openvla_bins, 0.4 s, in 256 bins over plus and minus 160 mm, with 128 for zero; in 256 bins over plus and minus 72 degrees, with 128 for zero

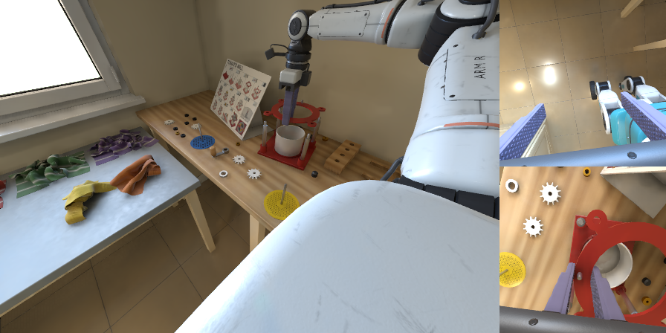R 137 -170 604, 0 73 68, 51 -58 63, 27. L -323 214 0, 0 73 68, 70 -49 52, 128. Base. Head -46 43. Camera 465, 0 -73 -68

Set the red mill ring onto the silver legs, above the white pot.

122 147 123 128 129 128 0 128 128 128 128 128 128 255 128 128 128 128 128
